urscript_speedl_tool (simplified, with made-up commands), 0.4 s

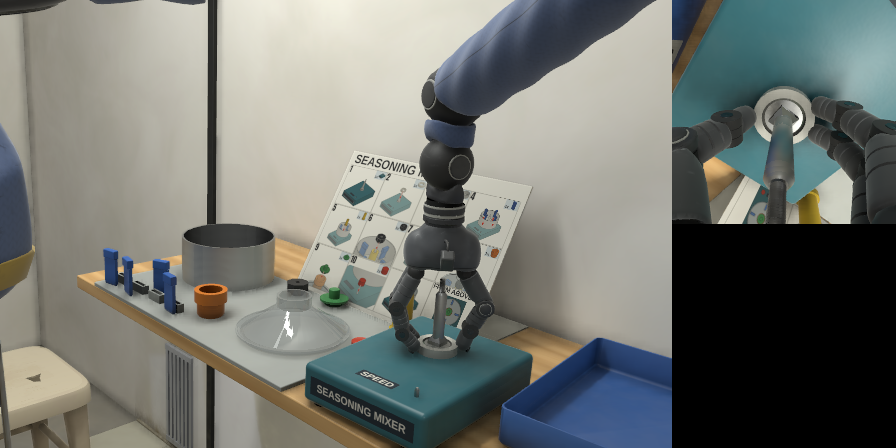R 174 435 1038, 3 100 -1, -99 3 11, 52, tips 0 -39 176, 15 35 178, -15 36 178. Base. Camera 523, 1 25 97, 100 -5 0

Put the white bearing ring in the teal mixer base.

speedl(in_tool([0.000, -0.001, -0.002, 0.00, 0.00, 0.00]), a=5)
rq_move(146)
set_thumb([0.000, -0.041, 0.004])
set_index([0.000, 0.037, 0.003])
set_middle([0.000, 0.039, 0.003])
set_base([0.000, 0.000, 0.000])
